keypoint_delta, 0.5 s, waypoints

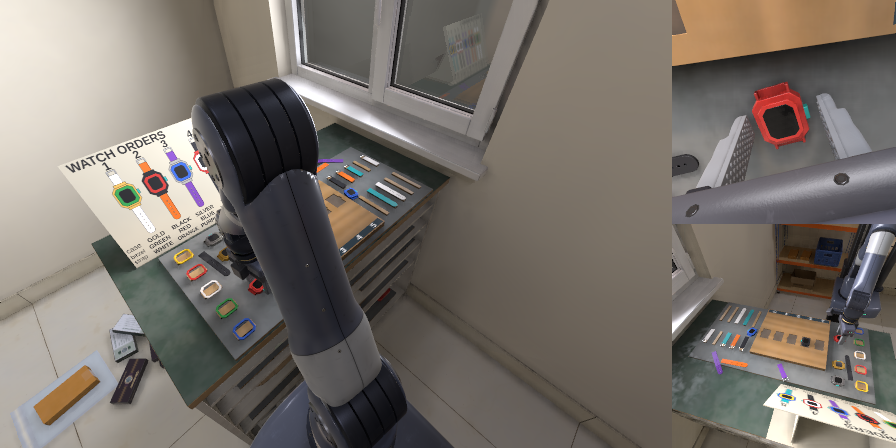R -194 644 409, 0 100 -1, 82 -1 -58, 55. Base. Head -43 46. Camera 1530, 0 72 69, 100 0 0

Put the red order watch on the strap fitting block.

R500499500518500487481501513
